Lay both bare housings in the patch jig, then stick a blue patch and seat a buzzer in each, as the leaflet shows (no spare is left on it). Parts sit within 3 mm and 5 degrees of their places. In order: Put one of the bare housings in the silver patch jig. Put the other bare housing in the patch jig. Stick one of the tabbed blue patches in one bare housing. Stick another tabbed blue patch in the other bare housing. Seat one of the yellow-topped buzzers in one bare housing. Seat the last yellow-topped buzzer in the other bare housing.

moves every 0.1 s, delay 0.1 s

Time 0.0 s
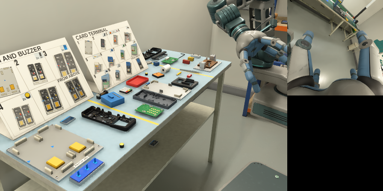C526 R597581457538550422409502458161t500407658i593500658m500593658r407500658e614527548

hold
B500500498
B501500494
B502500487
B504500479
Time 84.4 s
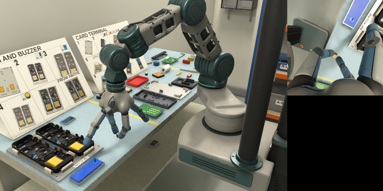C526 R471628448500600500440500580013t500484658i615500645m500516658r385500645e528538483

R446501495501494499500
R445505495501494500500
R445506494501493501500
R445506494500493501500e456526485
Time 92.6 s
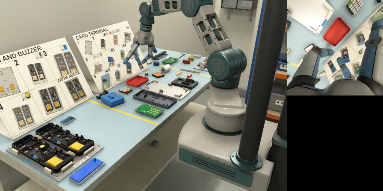C526 R495619603488599506423488563021t500480658i624500638m500520658r376500638e546545542

R516523535492501490500
R509527521496501494500e486532523
R502526508e495519509
R500519501
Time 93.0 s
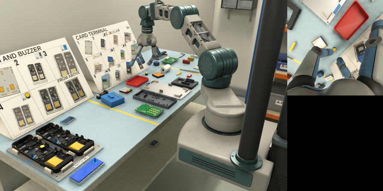C526 R500629612498600497423500563021t500480658i624500638m500520658r376500638e540558553

R499512499
R499506499
R500502500500500500500
hold
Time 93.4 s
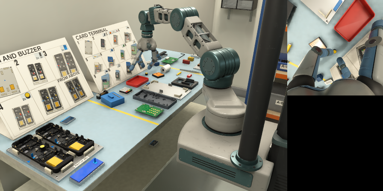C526 R501633612498600497423500563021t500480658i624500638m500520658r376500638e540559553

hold
hold
R500508501
R500516502
R501519501
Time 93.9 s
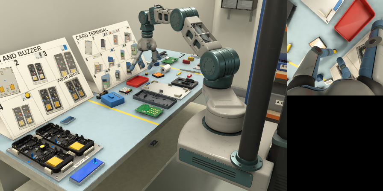C526 R500635613498600497423500563021t500480658i624500638m500520658r376500638e540560554

R501517500
R500513500
R499509500
R500504500
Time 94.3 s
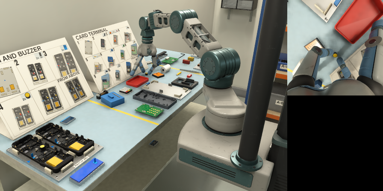C526 R500642613498600497423500563021t500480658i624500638m500520658r376500638e539562555

hold
hold
hold
Rt500505500m500495500
hold
